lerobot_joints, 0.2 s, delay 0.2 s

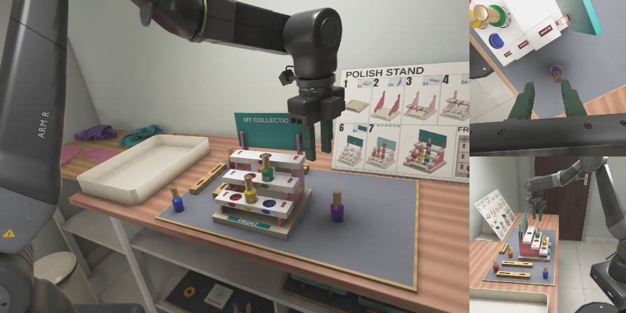R joints 49 41 66 0 73 91, 382 -479 179, 0 0 -100, 64 -77 0, 36. Torso joints 416. Base. Camera -164 -405 436, 90 17 -41, 11 -98 -16
{"j1.pos": 49.5, "j2.pos": 40.5, "j3.pos": 66.3, "j4.pos": -0.1, "j5.pos": 73.1, "j6.pos": 90.6, "grip.pos": 33, "t1.pos": 415.6, "forward.pos": 0.0, "left.pos": 0.0, "turn_left.pos": 0.0}

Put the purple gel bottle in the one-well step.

{"j1.pos": 52.0, "j2.pos": 46.0, "j3.pos": 65.5, "j4.pos": -0.1, "j5.pos": 68.1, "j6.pos": 115.6, "grip.pos": 33, "t1.pos": 415.6, "forward.pos": 0.0, "left.pos": 0.0, "turn_left.pos": 0.0}
